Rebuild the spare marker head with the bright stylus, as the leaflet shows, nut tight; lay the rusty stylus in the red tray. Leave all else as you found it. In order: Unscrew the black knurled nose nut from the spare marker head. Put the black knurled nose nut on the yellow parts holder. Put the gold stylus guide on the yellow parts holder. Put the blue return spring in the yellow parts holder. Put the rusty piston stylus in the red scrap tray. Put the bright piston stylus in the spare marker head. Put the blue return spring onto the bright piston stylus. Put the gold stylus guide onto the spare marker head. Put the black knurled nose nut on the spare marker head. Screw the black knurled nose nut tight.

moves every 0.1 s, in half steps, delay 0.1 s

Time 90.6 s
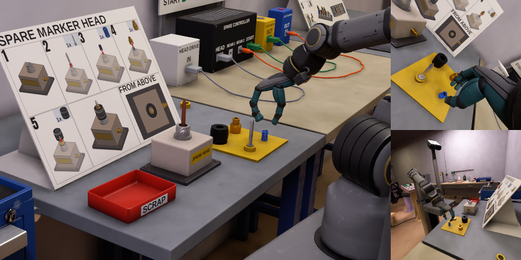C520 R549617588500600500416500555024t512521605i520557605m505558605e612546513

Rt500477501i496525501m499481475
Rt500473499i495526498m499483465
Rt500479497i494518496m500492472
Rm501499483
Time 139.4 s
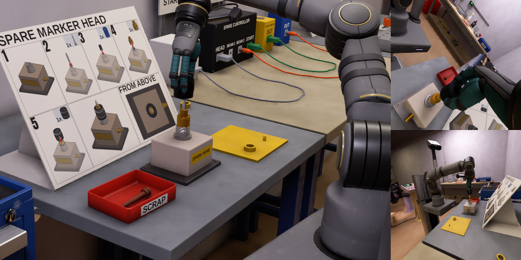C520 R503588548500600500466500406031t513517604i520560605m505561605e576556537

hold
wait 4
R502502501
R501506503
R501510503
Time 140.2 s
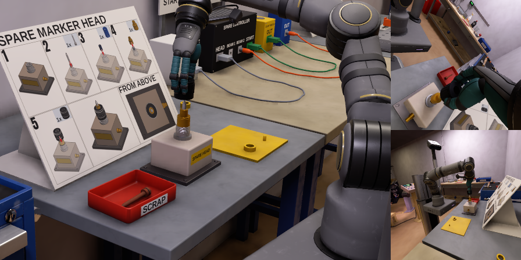C520 R503588548499600500466500406031t513517604i520560605m505561605e576556537

R501514503
R502520501
R500526500
R500534500
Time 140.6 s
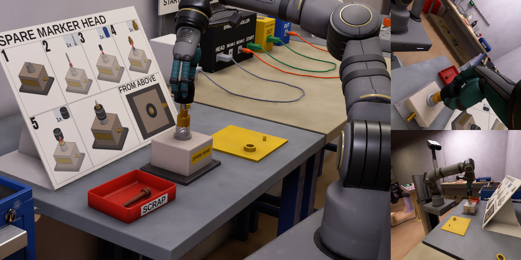C520 R503591549499600500466500406031t513517604i520560605m505561605e577557538

R500538500
R500538500
R500532500
R500524500t502516497
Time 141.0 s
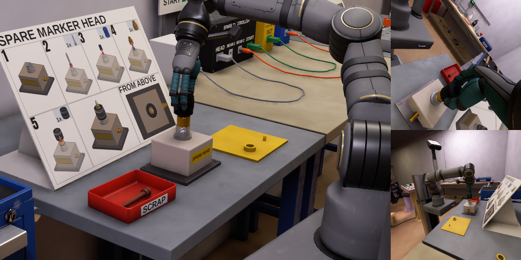C520 R503597548499600500466500406031t513517604i520560605m505561605e578559539

R500516500
hold
hold
hold
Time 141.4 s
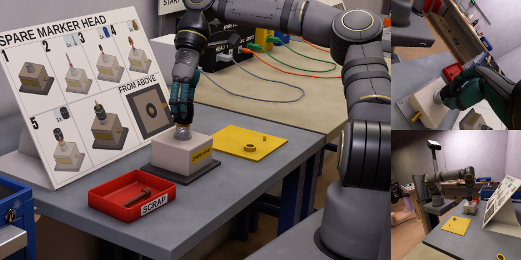C520 R503601548499600500466500406031t513517604i520560605m505561605e579560540

hold
R502500501
R502502501
R502504501
R502506501
hold
R500504500
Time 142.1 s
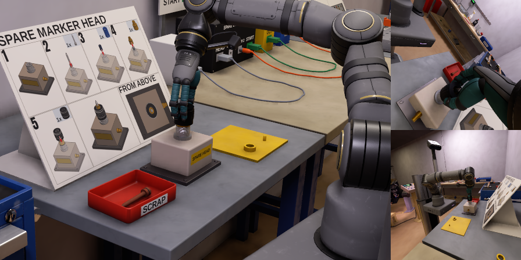C520 R503602548499600500466500406031t513517604i520560605m505561605e579560540

hold
R500502500
hold
R499502502
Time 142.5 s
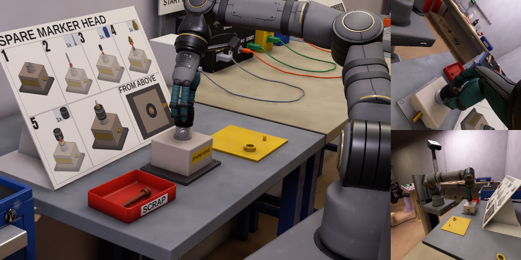C520 R503602548499600500466500406031t513517604i520560605m505561605e579560540

hold
R500502500
R502502501
R502504501
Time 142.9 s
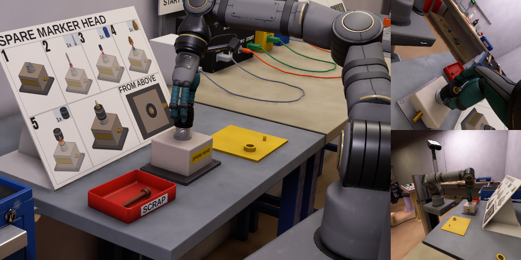C520 R503603548499600500466500406031t513517604i520560605m505561605e579561540

R500506500
R500506500
hold
hold
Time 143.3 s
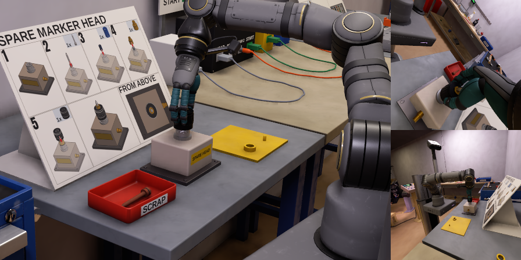C520 R503604548499600500466500406031t513517604i520560605m505561605e580561540

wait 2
R499500502501512498500
R500500500501530498500
R500500500500554500500
R502500501500576500500
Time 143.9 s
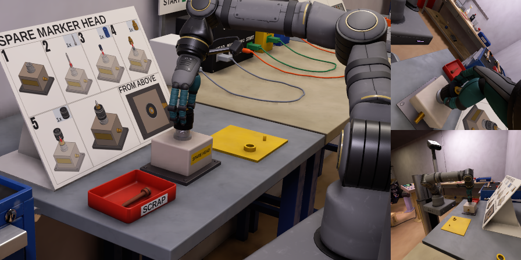C520 R503604548500600500457500410031t513517604i520560605m505561605e581560540

R500500500500600500500
R500500500500618500500
R500500500500628500500
R500500500499632502500
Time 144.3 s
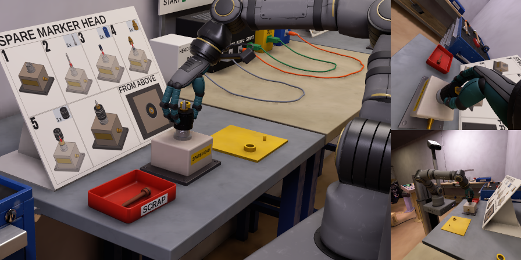C520 R503604548500600500413501451031t513517605i520560605m505561605e593551531

R500498500499632502500
R500498500499630502500
R500500500500622500500t500515497i499491498
R500502500500614500500e426450371
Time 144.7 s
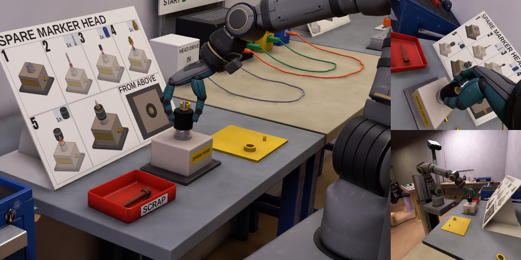C520 R503603548500600500404500527031t513518605i520561606m505562606e594534507

R499504502500608500500
R499504502500604500500
R499504502500604500500t502514497i498491498m500489496
R499504502500612500500
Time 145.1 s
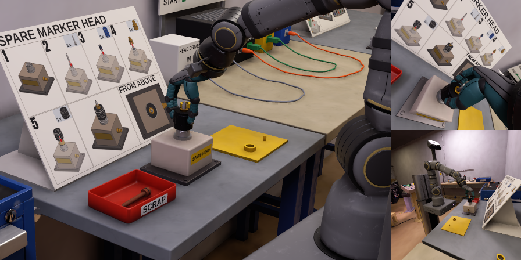C520 R503604548500600500440500580031t512518604i521560605m505562606e582527489

R501502503500622500500
R501502503501630498500
R500502500501632498500
R500502500501632498500
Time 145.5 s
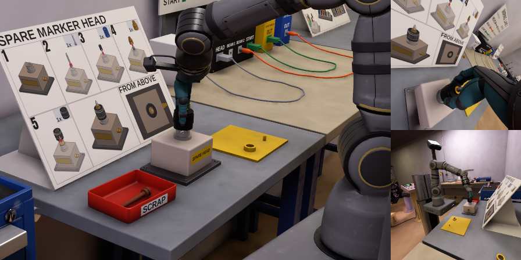C520 R503604548500600499509501600031t513518605i520560605m506562605e569527487

R500502500501632498500e380540506
R500502500501632498500
R500502500501632498500
R500502500500632500500
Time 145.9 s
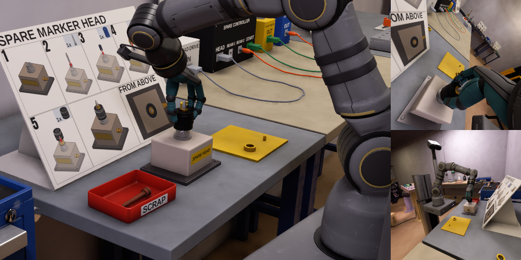C520 R503604549500600500578500563031t513517605i520560605m506561605e549533488

R500502500498626499500
R498502499498592499500
R498502499
hold
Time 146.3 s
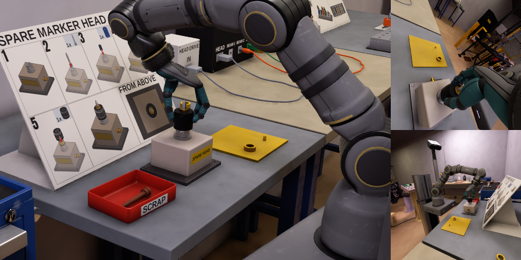C520 R503604549500600500600500501031t512517605i520560605m506561605e536543495

hold
hold
R499502497500494500500t501509498i499495499m500495499
R502502497500486500500t500501500i500499500m500499500
R502502497500466500500t500499500i500501500m500501500
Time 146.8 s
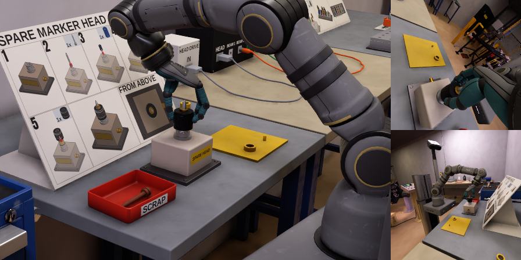C520 R503604549500600500600500498031t513517605i520560605m506561605e535544496

R502502497498442499500t499499500i500502500m500502500
R501500498498414499500t499499500i500503500m500503500
R500498500500392500500t499499500i500503500m500503500
R500498500500378500500t499496500i500505500m500504500
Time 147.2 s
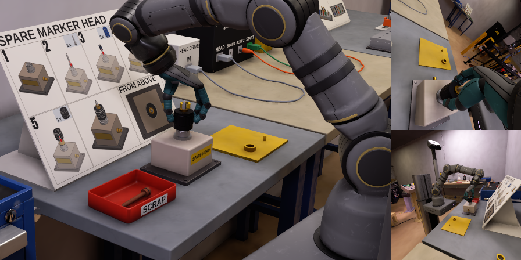C520 R503604549500600500596500528036t513514605i520562605m506563605e539540492

R500498500500374500500
R499498502500372500500t500498500
R499498502500374500500
R499498502500374500500
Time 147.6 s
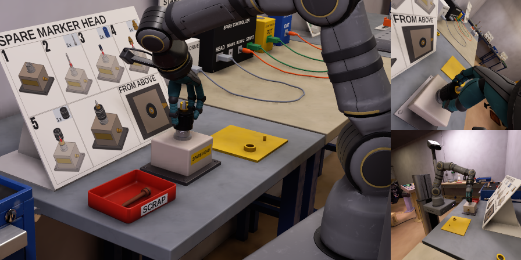C520 R503604549500600500551500586043t512511605i520567605m506567605e556531487

R500498500500376500500
R498500499499376502500
R498500499501380503500
R499498502501390503500
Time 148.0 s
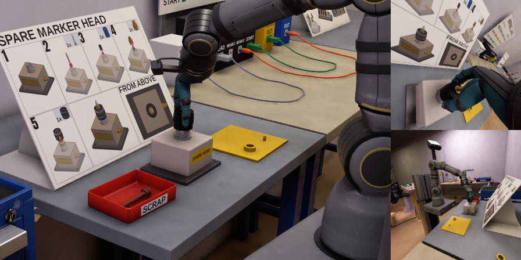C520 R503604548501600499477501597043t513511605i520567605m506567605e574527487

R500496504501398503500e546504525
R500494504501404503500
R500496504499398502500e548516574
R498496503500392500500e558532609
